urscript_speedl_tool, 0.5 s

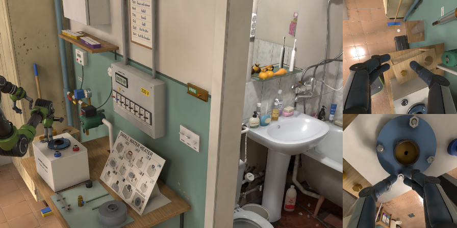R -660 969 1866, 0 100 0, 18 0 -98, 12, tips 0 -15 145, 12 14 147, -12 14 146. L -866 886 2090, 11 94 33, 91 -22 35, 42, tips 0 30 146, 12 -28 146, -12 -29 147. Base. Camera 1207, 0 40 92, 100 -1 0

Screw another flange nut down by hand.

speedl(in_tool([0.000, 0.000, 0.000, -0.01, 0.02, -0.40]), a=5) # right
rq_move(231) # right
set_thumb([0.000, 0.003, -0.001]) # right
set_index([0.000, -0.002, -0.001]) # right
set_middle([0.000, -0.003, 0.000]) # right
speedl(in_tool([0.000, 0.000, 0.000, 0.00, 0.00, 0.00]), a=5) # left
rq_move(170) # left
set_thumb([0.000, 0.000, 0.000]) # left
set_index([0.000, 0.000, 0.000]) # left
set_middle([0.000, 0.000, 0.000]) # left
set_base([0.000, 0.000, 0.000])
